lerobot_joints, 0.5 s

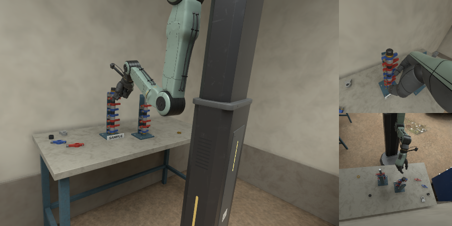R joints 14 -2 120 -10 -73 57, 586 -132 1018, 44 24 -86, 47 -89 -1, 21, tips 19 28 149, 20 85 150, 8 52 89, -13 48 80. Torso joints 773. Base. Camera -320 626 1205, 54 -81 -21, -82 -57 9
{"j1.pos": 14.4, "j2.pos": -1.9, "j3.pos": 120.1, "j4.pos": -10.5, "j5.pos": -73.4, "j6.pos": 57.1, "grip.pos": 19, "thumb_x.pos": 19.2, "thumb_y.pos": 28.1, "thumb_z.pos": 149.2, "index_x.pos": 19.6, "index_y.pos": 84.9, "index_z.pos": 150.5, "middle_x.pos": 7.9, "middle_y.pos": 52.5, "middle_z.pos": 89.4, "ring_x.pos": -13.3, "ring_y.pos": 48.4, "ring_z.pos": 79.7, "t1.pos": 773.0, "forward.pos": 0.0, "left.pos": 0.0, "turn_left.pos": 0.0}

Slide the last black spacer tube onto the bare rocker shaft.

{"j1.pos": -2.0, "j2.pos": 6.4, "j3.pos": 106.8, "j4.pos": -24.7, "j5.pos": -72.0, "j6.pos": 78.9, "grip.pos": 18, "thumb_x.pos": 19.0, "thumb_y.pos": 28.1, "thumb_z.pos": 149.2, "index_x.pos": 19.4, "index_y.pos": 84.6, "index_z.pos": 150.5, "middle_x.pos": 7.7, "middle_y.pos": 52.0, "middle_z.pos": 90.0, "ring_x.pos": -13.3, "ring_y.pos": 47.9, "ring_z.pos": 79.4, "t1.pos": 773.0, "forward.pos": 0.0, "left.pos": 0.0, "turn_left.pos": 0.0}
